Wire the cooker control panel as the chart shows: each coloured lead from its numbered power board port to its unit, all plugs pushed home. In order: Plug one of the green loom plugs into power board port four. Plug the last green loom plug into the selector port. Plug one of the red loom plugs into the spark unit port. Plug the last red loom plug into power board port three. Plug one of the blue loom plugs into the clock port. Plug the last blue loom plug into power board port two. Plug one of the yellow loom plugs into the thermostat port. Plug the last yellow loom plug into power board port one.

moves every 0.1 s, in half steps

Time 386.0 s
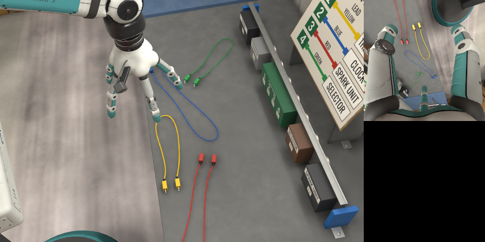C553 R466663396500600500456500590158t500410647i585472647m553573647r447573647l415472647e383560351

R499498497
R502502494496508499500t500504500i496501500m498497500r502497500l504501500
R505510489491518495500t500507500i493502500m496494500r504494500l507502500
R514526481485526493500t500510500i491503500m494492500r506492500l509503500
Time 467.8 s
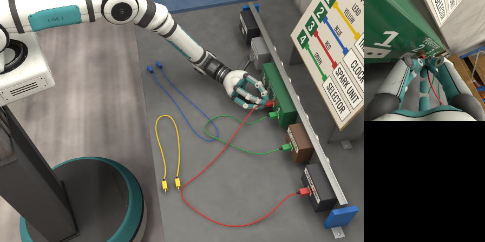C553 R552739447574512434434500425010t500489645i512497647m509511647r490510647l487496647e446651470

R496496501t500491501i506497499m502505500r498506499l494498499
Rt500491502i507497500m502506501r498506500
Rm502505501r499506500l494498500
R496498499i503499501r500505501l497499501
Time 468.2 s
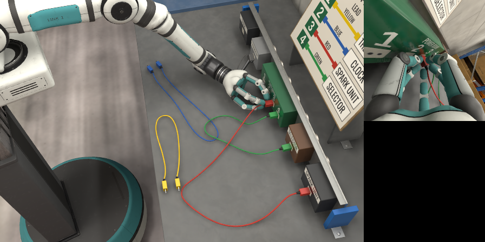C553 R552739447574511434434500425023t500480647i518494646m511516647r488514646l482494646e446651470

Rm501500500r500505501
hold
R496498499t500501500
R493498504
R488498511r501503501
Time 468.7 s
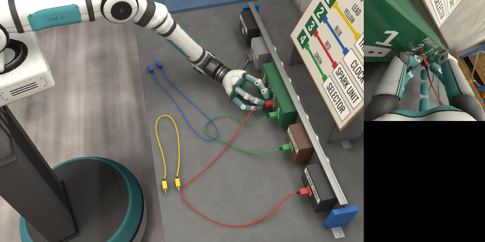C553 R551739448574511434434500425025t500480647i519494647m512516647r487517647l480494647e446651470

R482494518
R477488520r502501500
R470476518r501498500
R465466512502502501500r500497499
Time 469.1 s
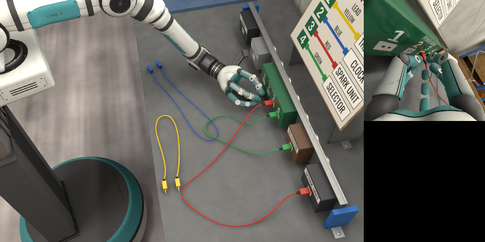C553 R546737452574512434434500425025t500480647i519494647m512516647r489519647l480494647e445646473

R472468508511508497500
R482480505521516492500
R484488504526520491500
R484488506528522490500
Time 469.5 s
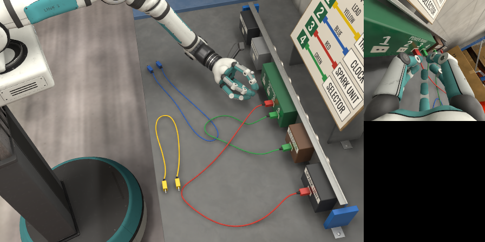C553 R542732453568517429427512433024t500480647i519494647m512516647r488517646l480494647e443638476

R481486509530522490500
R478488510530522490500
R478488510528522490500
R476490510528524492500
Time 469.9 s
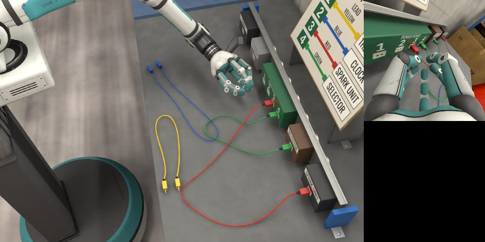C553 R537730456558529424419532450024t500480647i519494647m512516647r488517646l480494647e442633478

R476490512528524492500
R473492513528524492500
R471492512528524492500
R471492512528524492500
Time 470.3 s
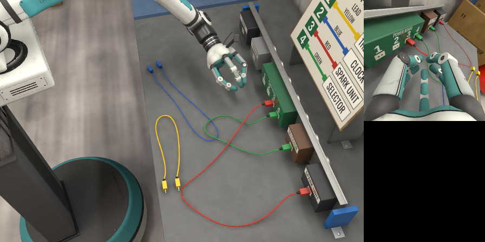C553 R531729459547541422415545473024t500481647i519494647m512516647r488517646l480494647e440627480

R471492514528524492500
R471492514527524493500
R468494516527524493500
R468494516525526493500
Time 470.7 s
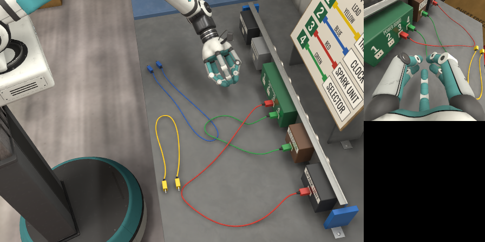C553 R524729463536555424415553499024t500481647i519494647m512516647r488517646l480494647e438620480

R466496515525528493500
R466496517525528495500
R466496517525528495500
R468496517525528495500
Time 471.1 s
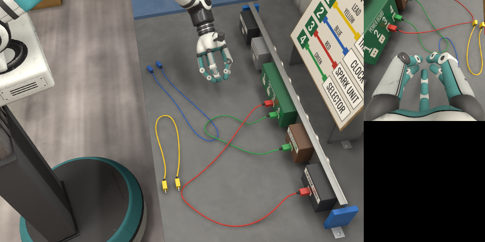C553 R517728467524567429421555526024t500481647i519494647m512516647r488517646l480494647e436615479

R466498515525528495500
R466498515522528496500
R466498517522530496500
R465498519522530496500
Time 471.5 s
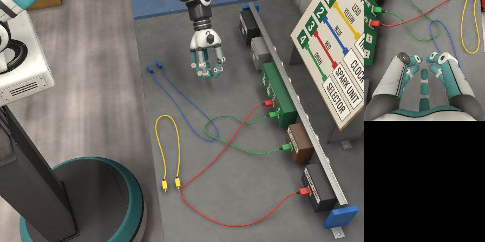C553 R509729471512577438431552551024t500481647i519494647m512516647r488517646l480494647e434610478

R466500517521530498500
R466500515521532498500
R466500515521532498500
R466500517520532497500
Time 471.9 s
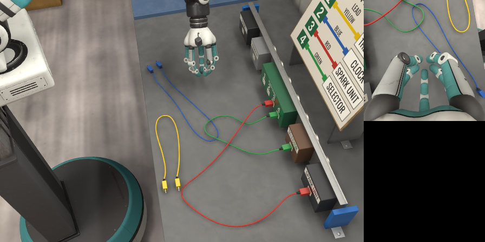C553 R502729476501586450447543573024t500481647i519494647m512516647r488517646l480494647e433606476

R466502517517532499500
R468502516518532501500
R469502514518534501500
R469502514516534501500
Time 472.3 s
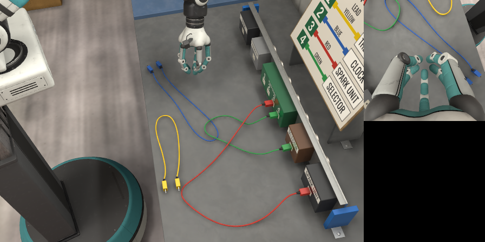C553 R494730480490592462468533589024t500481647i519494647m512516647r488517646l480494647e432603474

R468502516516534503500
R471504514516534503500
R473504515514534502500
R471504512513534504500
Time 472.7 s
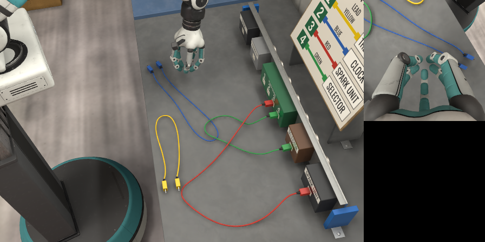C553 R488731484481595476492522597024t500481647i519494647m512516647r488517646l480494647e432600472

R471504512513534504500
R474504511513534504500
R476504512511536505500
R478504512511536505500
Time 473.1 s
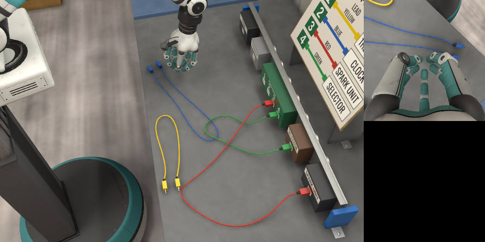C553 R482733488474596491517514598024t500481647i519494647m512516647r488517646l480494647e432599469

R476506512511534505500
R476506510510534507500
R479506508510536507500
R481506507508536507500
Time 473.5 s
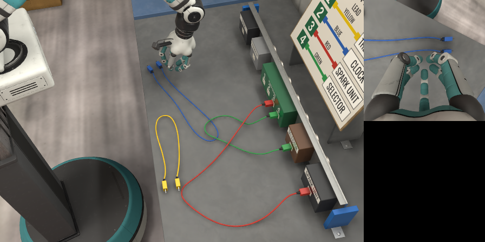C553 R477734491469595506542508590024t500481647i519494647m512516647r488517646l480494647e432598466

R483506507508534509500
R481506507508534509500
R484506506508536509500
R486506506508536509500
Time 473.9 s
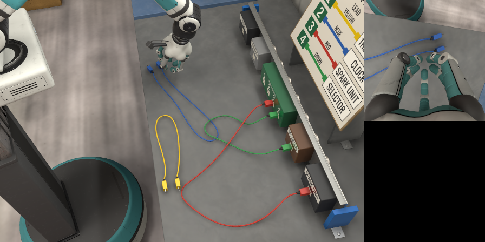C553 R474736494467592520564507576024t500481647i519494647m512516647r488517646l480494647e433598464

R486508504505534510500
R489506503505534510500
R489506503505536510500
R489506503505536510500
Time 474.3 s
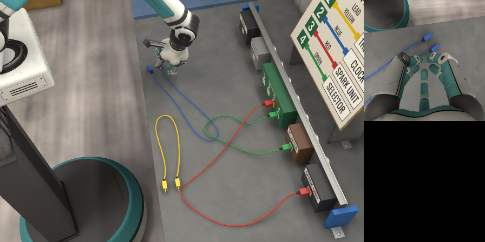C553 R471738495467589532582510557024t500481647i519494647m512516647r488517646l480494647e434599461

R491506502505532510500
R494506500504528507500
R496504499503516505500
hold
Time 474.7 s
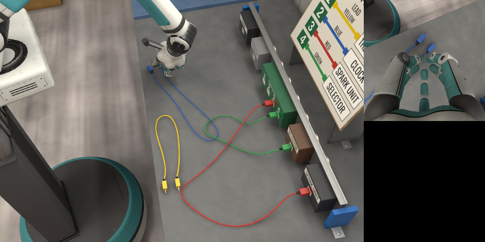C553 R470739496469586541591514540024t500481647i519494647m512516647r488517646l480494647e435600459

hold
hold
R498498499501508502500
R498502499501516504500
